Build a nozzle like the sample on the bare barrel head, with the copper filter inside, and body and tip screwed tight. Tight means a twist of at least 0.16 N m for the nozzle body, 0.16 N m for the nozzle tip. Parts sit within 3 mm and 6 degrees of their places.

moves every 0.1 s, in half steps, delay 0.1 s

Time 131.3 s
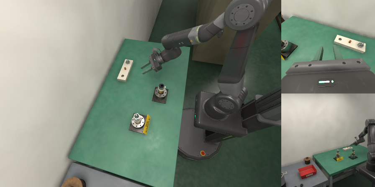C561 R489670391417555486480494598033e577563361

R421518574498514502500
R423524572498514502500
R425530572498516502500
R428542567496516503500
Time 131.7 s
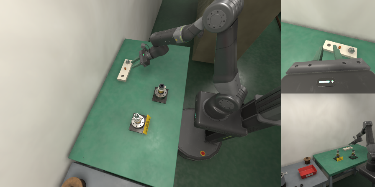C561 R471675407415553494490495599033e565572370

R437554559494514501500
R456562542494510499500
R478562524495506497500
R491548510497504496500
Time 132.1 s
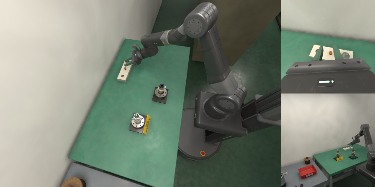C561 R460685417415553498498499600033e556582377

R500530502
R502514498
hold
hold
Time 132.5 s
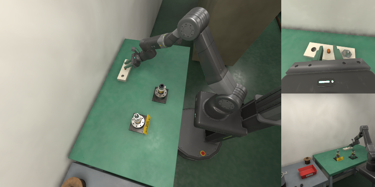C561 R458693419416554499499501600033e552587380

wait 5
R504496497
hold
R502498498
hold
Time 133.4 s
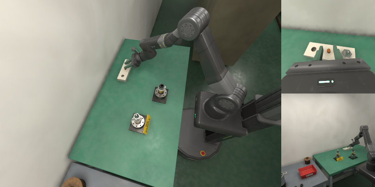C561 R459693419416554499499500600033e552587380

hold
R498504498
R493510497
R489520498500500502500
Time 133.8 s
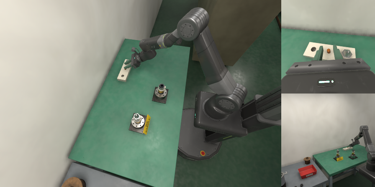C561 R458694419416554499499500600033e551588380

R487526498
R492522499
R497514496
R502506498
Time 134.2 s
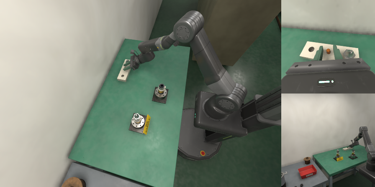C561 R456699419416554499499500600033e549591382

hold
hold
R502498498500500500466
hold
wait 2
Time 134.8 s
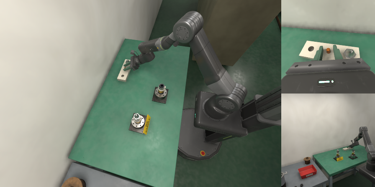C561 R456699419416554499499500600023e549592382

hold
hold
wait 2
R502486498
R502472498
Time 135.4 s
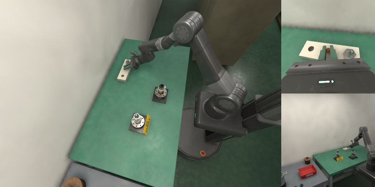C561 R456698419416554499499501600012e549591382

R505448495
R510428488
R523412478
R535410466
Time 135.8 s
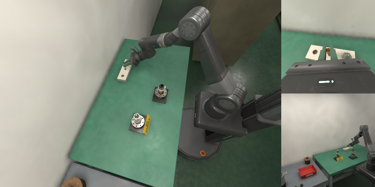C561 R458684417416554499500500600012e555582376

R549418455
R560430445
R568444438500498500500
R574454433
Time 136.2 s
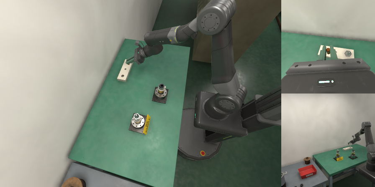C561 R468670408416554500500500600012e565571367

R578464432
R579472430
R579478430
R579482428
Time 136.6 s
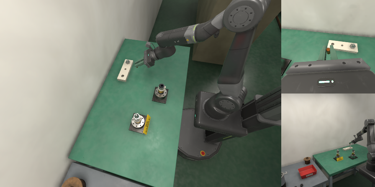C561 R487663391416554499499500600012e584559353

R581486427
R581490427
R581492429500498500500
R581494429
